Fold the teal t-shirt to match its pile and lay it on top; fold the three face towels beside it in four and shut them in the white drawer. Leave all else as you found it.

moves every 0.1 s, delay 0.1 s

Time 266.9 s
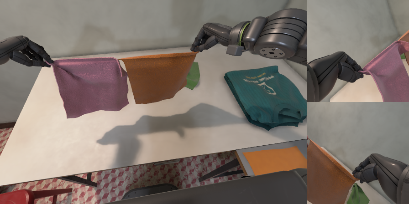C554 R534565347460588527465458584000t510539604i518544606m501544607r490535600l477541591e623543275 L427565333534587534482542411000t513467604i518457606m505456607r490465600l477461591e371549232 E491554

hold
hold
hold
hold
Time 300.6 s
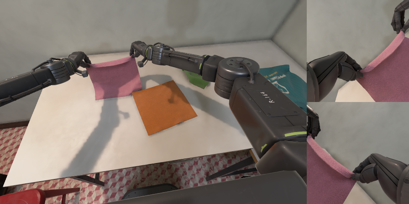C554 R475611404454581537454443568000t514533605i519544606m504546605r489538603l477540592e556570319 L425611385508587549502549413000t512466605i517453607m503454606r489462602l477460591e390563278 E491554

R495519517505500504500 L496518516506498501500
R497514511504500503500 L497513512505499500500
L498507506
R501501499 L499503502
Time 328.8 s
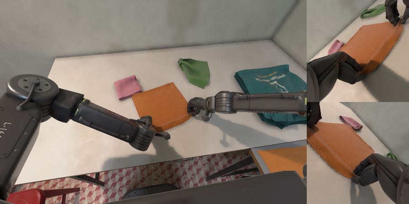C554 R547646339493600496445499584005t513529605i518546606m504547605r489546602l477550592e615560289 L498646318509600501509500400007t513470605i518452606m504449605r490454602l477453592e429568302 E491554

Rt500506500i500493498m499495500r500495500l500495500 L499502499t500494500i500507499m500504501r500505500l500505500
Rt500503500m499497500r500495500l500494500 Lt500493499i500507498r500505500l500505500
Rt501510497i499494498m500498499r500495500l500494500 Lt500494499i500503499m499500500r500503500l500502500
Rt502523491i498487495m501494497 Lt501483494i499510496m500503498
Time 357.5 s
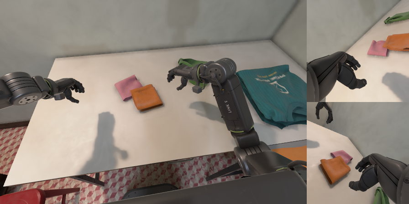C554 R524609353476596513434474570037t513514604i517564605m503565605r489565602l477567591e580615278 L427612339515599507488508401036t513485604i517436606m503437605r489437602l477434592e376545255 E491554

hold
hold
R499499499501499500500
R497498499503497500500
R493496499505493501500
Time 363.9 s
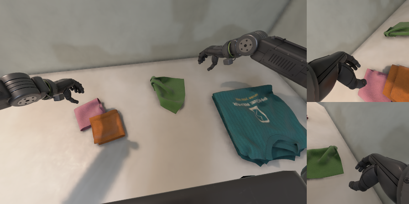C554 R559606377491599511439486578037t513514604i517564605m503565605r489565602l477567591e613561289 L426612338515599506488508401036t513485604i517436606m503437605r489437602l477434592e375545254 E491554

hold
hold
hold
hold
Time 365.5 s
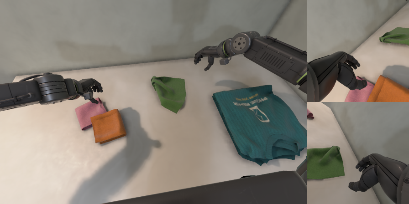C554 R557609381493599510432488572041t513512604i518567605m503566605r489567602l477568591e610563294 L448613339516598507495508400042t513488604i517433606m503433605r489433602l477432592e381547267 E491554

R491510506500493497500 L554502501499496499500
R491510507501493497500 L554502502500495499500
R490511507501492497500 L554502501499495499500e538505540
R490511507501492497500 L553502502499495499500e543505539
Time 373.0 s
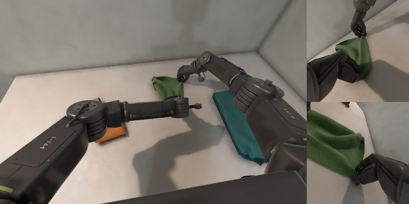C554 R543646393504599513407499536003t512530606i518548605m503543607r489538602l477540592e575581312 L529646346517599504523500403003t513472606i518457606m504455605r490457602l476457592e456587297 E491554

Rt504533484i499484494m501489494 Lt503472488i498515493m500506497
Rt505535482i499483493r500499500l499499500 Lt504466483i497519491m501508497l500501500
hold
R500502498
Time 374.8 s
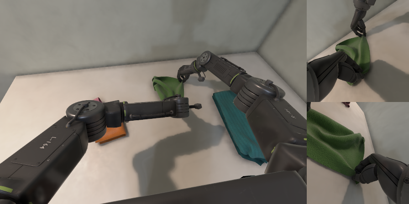C554 R543646393505599513407500536000t513532605i518545605m507544607r489538602l477540592e576581312 L529646345517599504523500403001t513469605i518456606m503455605r490461602l477460592e456587297 E491554

R498460497499504503500 L493460495502501500500
R497454495499505503500m497487493 L491454494503502500500e484473513
R497452494498505504500 L489453494503502501500e484459517
R498453493498506504500 L487453495503503501500e484449518
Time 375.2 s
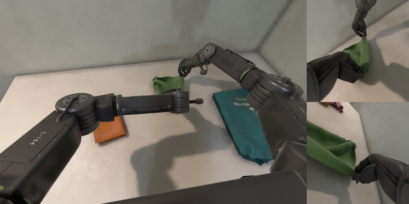C554 R542633392502599512409497540000t512532605i518545605m504544607r489538602l477540592e583576311 L527633344517598506521503402001t513469605i518456606m503455605r490461602l477460592e451582300 E491554

R499453492498506505500 L485454495503503501500e482448515
R501454489499507505500 L483455494503504501500e480449511
R502454487499507505500 L480456493504504501500e481445508
R503456484499508505500 L479456493504505501500e479442505
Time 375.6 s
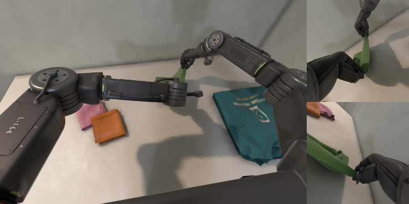C554 R542618390498599510412493547000t512532605i518546605m502544607r489538602l477540592e591570308 L522618343516598510517507402001t513469605i518456606m503455605r490461602l477460592e445565305 E491554

R503456483499509506500 L477457494504505501500e480441500
R504457481499510506500 L476457494503505501500e477439495
R505457479499510506500 L475458495503506501500e478442491
R506459475498511505500 L476459495502507500500e475452488
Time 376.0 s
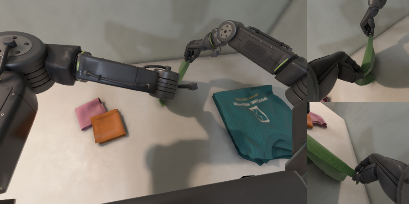C554 R543603384492599510418488556000t511532605i518546605m502544607r489538602l477540592e600564304 L514603341516598514511512401001t513469605i518456606m503455605r490461602l477460592e437545305 E491554

R507460472498512505500 L476460495502507500500e472462486
R507463469497513505500 L477463495502508500500e472467484
R507465466497514505500 L479465495502508500500e472473484
R508468463497515505500 L481468495501508500500e473479484
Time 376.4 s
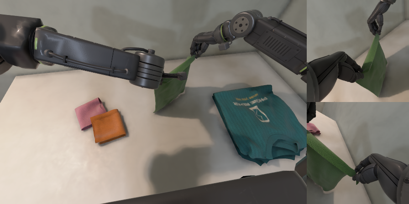C554 R545590375488599509428485568000t511532605i518546605m502544607r489538602l477540592e609559297 L507590340517597515503515401001t513469605i518456606m503455605r490462602l477460592e428530301 E491554

R508471461498515505500 L482470495501508500500e474484484
R507473459498515505500 L483473495501509500500
R506475458498515504500 L485475495501509500500
R505477457498515504500 L487477497501509500500
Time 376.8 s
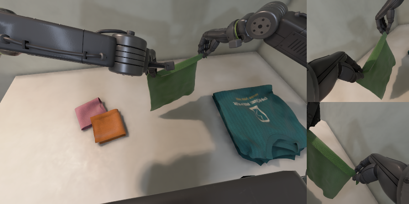C554 R548580362484598509442483580000t511532605i518546605m502544607r489538602l477540592e617554287 L501580339519597515493516402001t513469605i518456606m503455605r490462602l477460592e419524296 E491554

R505479457498515504500 L489480497501509500500
R504484462498513504500 L491484498500508500500
R502488470498510503500 L494488498500506500500
R501493482 L496492498
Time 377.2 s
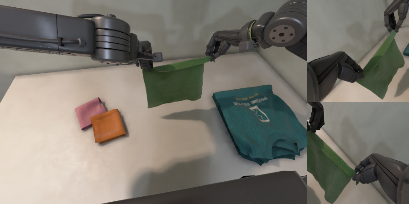C554 R549573349481598511457482588000t511532605i518546605m502544607r489538602l477540592e623551276 L498574338520597513483517403001t513469605i518456606m503455605r490462602l477460592e413521292 E491554

R500496491
hold
hold
hold
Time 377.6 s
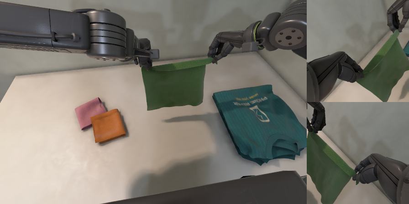C554 R550572346481598510460483590000t511532605i518546605m502544607r489538602l477540592e624550273 L497572338520597513481517403001t513469605i518456606m503454605r490462602l477460592e411521290 E491554

hold
hold
hold
hold
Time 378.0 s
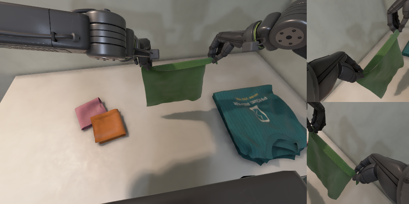C554 R550572346481598510460483590000t511532605i518546605m502544607r489538602l477540592e624550273 L497572338520597513481517403001t513469605i518456606m503454605r490462602l477460592e411521290 E491554

hold
hold
hold
hold
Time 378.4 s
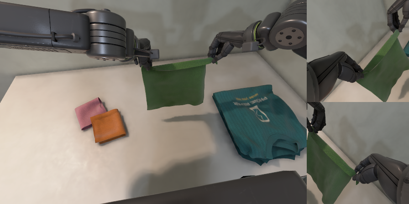C554 R550572346481598510460483590000t511532605i518546605m502544607r489538602l477540592e624550273 L497572338520597513481517403001t513469605i518456606m503454605r490462602l477460592e411521290 E491554

hold
hold
hold
hold
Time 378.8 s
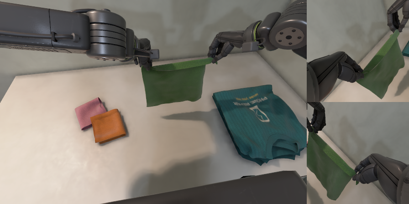C554 R550572346481598510460483590000t511532605i518546605m502544607r489538602l477540592e624550273 L497572338520597513481517403001t513469605i518456606m503454605r490462602l477460592e411521290 E491554

hold
hold
hold
hold
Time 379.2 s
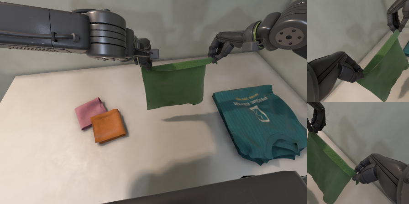C554 R550572346481598510460483590000t511532605i518546605m502544607r489538602l477540592e624550273 L497572338520597513481517403001t513469605i518456606m503454605r490462602l477460592e411521290 E491554

hold
hold
hold
hold
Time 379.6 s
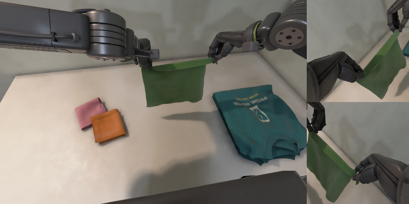C554 R550572346481598510460483590000t511532605i518546605m502544607r489538602l477540592e624550273 L497572338520597513481517403001t513469605i518456606m503454605r490462602l477460592e411521290 E491554

hold
hold
hold
hold
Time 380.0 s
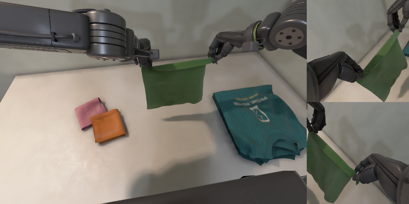C554 R550572346481598510460483590000t511532605i518546605m502544607r489538602l477540592e624550273 L497572338520597513481517403001t513469605i518456606m503454605r490462602l477460592e411521290 E491554

hold
hold
hold
hold
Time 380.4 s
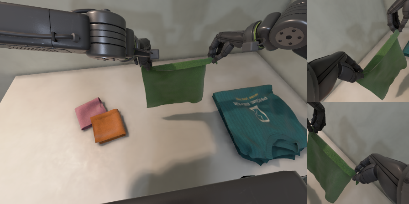C554 R550572346481598510460483590000t511532605i518546605m502544607r489538602l477540592e624550273 L497572338520597513481517403001t513469605i518456606m503454605r490462602l477460592e411521290 E491554

hold
B495500500
B485500500
B472500500
L499497494 B460500500
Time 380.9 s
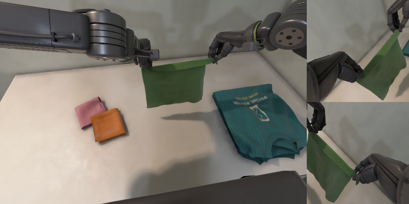C554 R550573345481598509460483590000t511532605i518546605m502544607r489538602l477540592e624550271 L497573338521597512481516403001t513469605i518456606m503454605r490462602l477460592e411521288 E491554

B450500499
L499498496 B443501499
B439501500
B438500500
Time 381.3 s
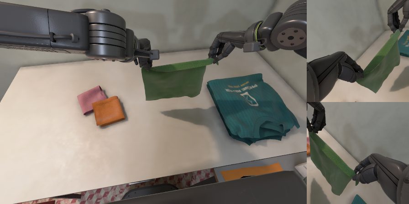C554 R550572345481598510460483590000t511532605i518546605m502544607r489538602l477540592e624550272 L497572338520597513481517403001t513469605i518456606m503454605r490462602l477460592e411521290 E491554

B439500500
B442500499
B449500499
B458500500
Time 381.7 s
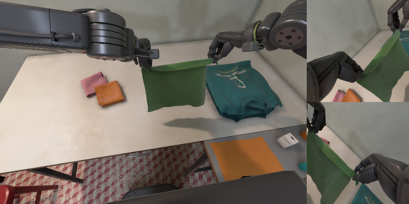C554 R550572346481598510460483590000t511532605i518546605m502544607r489538602l477540592e624551274 L497572339520597513481517403001t513469605i518456606m503454605r490462602l477460592e411521291 E491554

B469501500
B481501500
hold
hold
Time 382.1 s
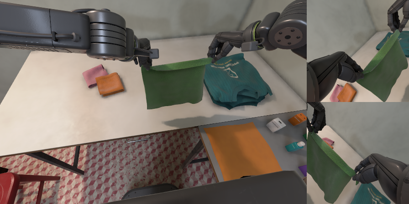C554 R549572347481598510460482590000t511532605i518546605m502544607r489538602l477540592e623551275 L497572339520597513481517403001t513469605i518456606m503454605r490462602l477460592e411521292 E491554

hold
hold
hold
hold
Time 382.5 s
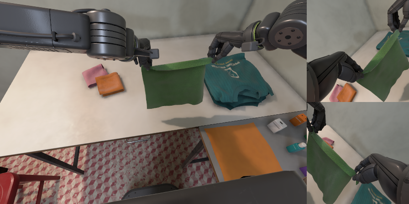C554 R550573346481598510460483590000t511532605i518546605m502544607r489538602l477540592e624550273 L497573338520597512481516403001t513469605i518456606m503454605r490462602l477460592e411521290 E491554

hold
hold
hold
hold
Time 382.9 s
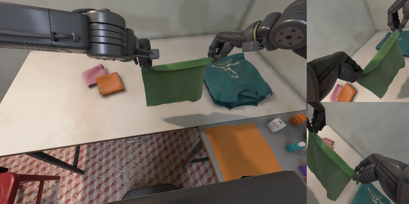C554 R550572346481598510460483590000t511532605i518546605m502544607r489538602l477540592e624550274 L497572338520597513481517403001t513469605i518456606m503454605r490462602l477460592e411521291 E491554

hold
L499499498
hold
hold
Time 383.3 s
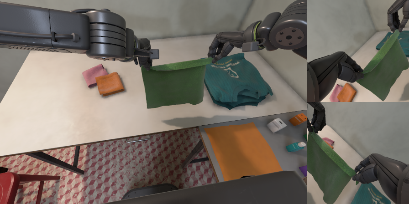C554 R550572346481598510460483590000t511532605i518546605m502544607r489538602l477540592e624550273 L497572338520597513481517403001t513469605i518456606m503454605r490462602l477460592e411521290 E491554

hold
hold
R499504499 L499504498
R499509499499500500500 L499509498499500500500
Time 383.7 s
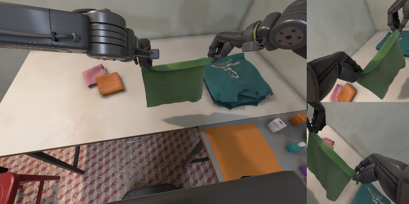C554 R550572346481598510460483590000t511532605i518546605m502544607r489538602l477540592e624550273 L497572338520597513481517403001t513469605i518456606m503454605r490462602l477460592e411521290 E491554

R499516500498500499500 L498516499
R499521500 L498521499498500501500
R500525501498500499500 L498525499
R500526500 L498527500
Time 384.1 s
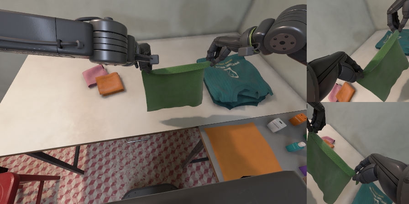C554 R549577346481598508460484590000t511532605i518546605m502544607r489538602l477540592e624551274 L497577338520597512481515403001t513469605i518456606m503454605r490462602l477460592e411523292 E491554

R500526502 L499526501
R499526503 L498526503e504515507
R498525507 L498525507500499500500e502513506
R497524510 L497524510e503514506
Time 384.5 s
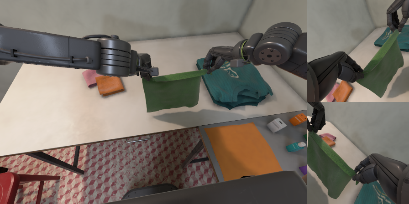C554 R549586347482598507460486590000t511532605i518546605m502544607r489538602l477540592e624553274 L497586339520598511481514403001t513469605i518456606m503454605r490462602l477460592e412529294 E491554

R497522513 L496523513500498500500e503514506
R497521515 L496522515
R497519517 L496520517501498500500
R496518519501500500500 L496518518
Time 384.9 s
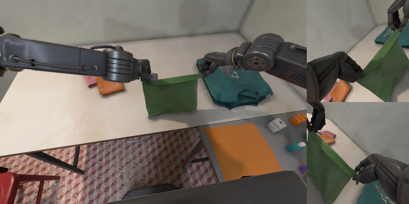C554 R549594352482598507460486590000t511532605i518546605m502544607r489538602l477540592e622556277 L496594343519598511483514403001t513469605i518456606m503454605r490462602l477460592e413533296 E491554

R496517520 L495517520502498501500
R496516521502500501500 L495516520
R496515521 L495515521502498500500
R496515521503500501500 L495515521502498500500
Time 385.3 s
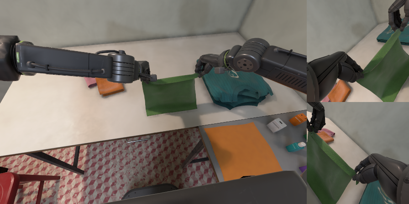C554 R548601358481598508460485590000t511532605i518546605m502544607r489538602l477540592e619559282 L495601350519598512484515402001t513469605i518456606m503454605r490462602l477460592e415538298 E491554

R496515520 L495515521e507512505
R496515520 L495516520502499501500e508511505
R496516520502501500500 L495516520503499501500e509510505
R496517520 L495517520503498501500
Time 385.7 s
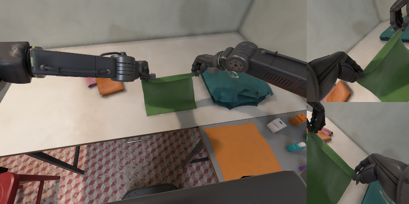C554 R547606366480598510460483590000t511532605i518546605m502544607r489538602l477540592e616562286 L494606358518597514486516402001t513469605i518456606m503454605r490462602l477460592e417542299 E491554

R496517520502500501500 L496517520
R496516520 L495517519
R496517519e487507514 L495517519502499500500
R496517519502500500500e486506515 L496517519502498500500
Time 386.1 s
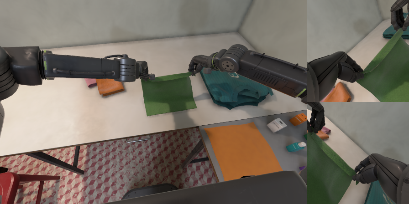C554 R545612373479597511460481590000t511532605i518546605m502544607r489538602l477540592e613565290 L493612365517597516487518403001t513469605i518456606m503454605r490462602l477460592e420546301 E491554

R497517519 L496517519
R497516519 L496517519
R497514516 L496514516502499501500
R497511512501501501500 L496511512
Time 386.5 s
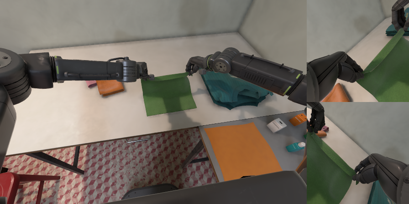C554 R544619380479597512460480589000t511532605i518546605m502544607r489538602l477540592e608568295 L492618371517597518489520403001t513469605i518456606m503454605r490462602l477460592e423551302 E491554

R498506507 L497506507
R499502503501500500500
hold
R499498499
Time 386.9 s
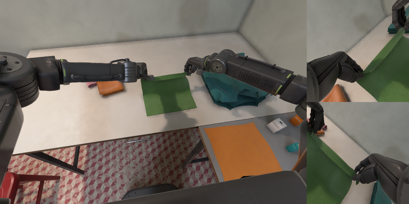C554 R544622383479597513460480590000t511532605i518546605m502544607r489538602l477540592e606569297 L492622375516597519489521403001t513469605i518456606m503454605r490462602l477460592e425554303 E491554

hold
hold
R500501496 L499501496
R500504493 L500504492499499500500
R501508488499501499500 L501509487
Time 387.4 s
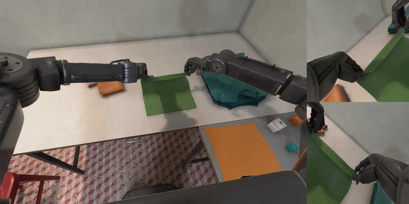C554 R544622383479597513460479589000t511532605i518546605m502544607r489538602l477540592e606570297 L492622374516597519489521403001t513469605i518456606m503454605r490462602l477460592e425554303 E491554

R501511484 L502512483498499500500
R502513482499501499500 L502514480498499501500e499507499
R502514481499501499500 L503515479498499501500e501506500
R502514480498501498500 L503515479498499501500
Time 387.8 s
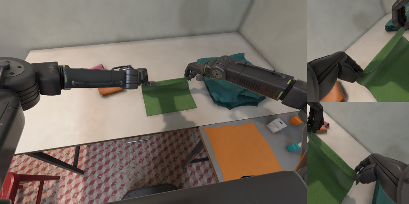C554 R545626378480597512461481590000t511532605i518546605m502544607r489538602l477540592e608571295 L492626369515597517490519402001t513469605i518456606m503454605r490462602l477460592e424557302 E491554

R502514480498501498500 L503515479497499501500
R502514480498501498500 L503515479497499501500
R502514480498501498500 L503515479497499501500
R502514480498502498500 L503515478498499501500
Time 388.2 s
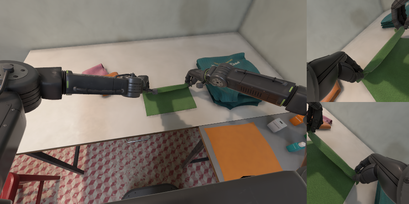C554 R546631372482598510462483591000t511532605i518546605m502544607r489538602l477540592e610572291 L494631362514598515491516402001t513469605i518456606m503454605r490462602l477460592e424559302 E491554

R502514480498502498500 L503514478498499501500
R503514479498502498500 L503514478497498502500e504507500
R503514479498501497500 L503514479497498502500e504506500
R502515479498501497500 L503514479497498502500e505507500
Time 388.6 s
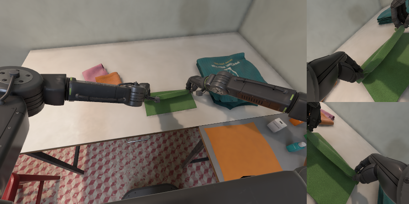C554 R547636365485598508463487592000t511532605i518546605m502544607r489538602l477540592e611574288 L495637355512599512493513401001t513469605i518456606m503454605r490462602l477460592e424562302 E491554

R502514480498501497500 L503514479497498502500e505508500
R502512483498502498500 L502512482e504507500
R502509486498501498500 L502509485498499501500
hold
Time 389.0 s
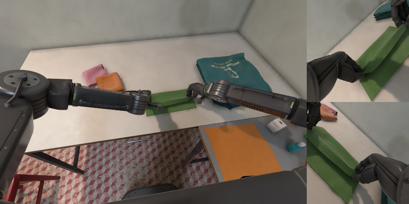C554 R548642359488599506465490593000t511532605i518546605m502544607r489538602l477540592e613575286 L496641349510599509495510401001t513469605i518456606m503454605r490462602l477460592e426565302 E491554

L500502495
hold
hold
hold
R500500497502501501500 L499500497502500500500
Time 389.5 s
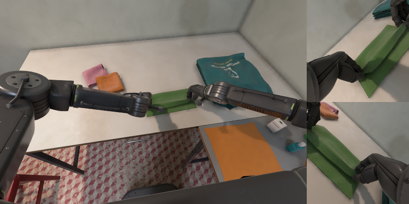C554 R548642357489599506464491593000t511532605i518546605m502544607r489538602l477540592e613575285 L496642347509599508495509401001t513469605i518456606m503454605r490462602l477460592e426566302 E491554

R501500495504501502500 L499500495504500500500
R501501493505500502500 L500501493506500500500
R501500493506500502500 L500501493507500500500
R502501493506500502500 L500501493507500500500
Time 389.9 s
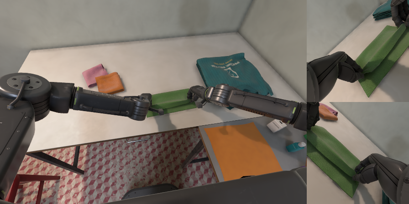C554 R548643356487599510465486593000t511532605i518546605m502544607r489538602l477540592e614576283 L497643346509599513495513401001t513469605i518456606m503454605r490462602l477460592e426567301 E491554

R502501494506500503500 L499501494507500500500
R501500495
L499500497
R499499498501500500500
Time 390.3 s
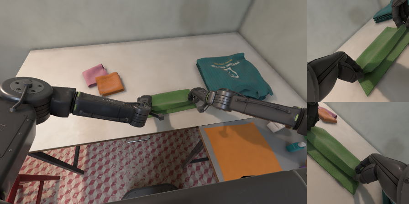C554 R549643355484598515466480592000t511532605i518546605m502544607r489538602l477540592e615577280 L497643345509598520495520402001t513469605i518456606m503454605r490462602l477460592e425569301 E491554

hold
hold
hold
R501495498t505529485i499488494m502491495r500503501l499503501 L499494498501500499500t503471485i498517492m500507496r499498501l499497500
R502490498501499499500t503510495i499501499m501504499r499512502l497512502 L498489497t501490495i500498500m500495499r499491501l497489502
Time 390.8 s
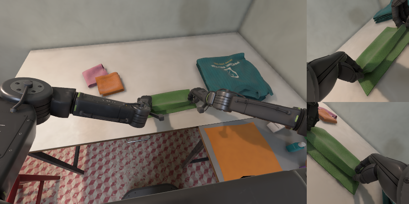C554 R548643355484597516466480592000t511532605i518546605m502544607r489538602l477540592e615577280 L497643345509598520495520402001t513469605i518456606m503454605r490462602l477460592e425570301 E491554

R503482499499497498500t501486500i499514501m501520501r498524501l498522501 L494482495499501500500t500512500i500483500m500488500r499477501l499476501e492484501
R503476501497495497500t500477500i499518500m501520499r499524500l501525499 L490476495497501500500t499521500i500479500m501484500r499474501l501476500
R502474503495493496500t500475500i500519499m501517498r501518499 L486474495495500500500t499524501i499481499m500486500r501484499l502483498
R502475505494491495500t500487499i500510499r502509498l502508499 L483474495495500500500t500513500m500489500r502492499l502492498
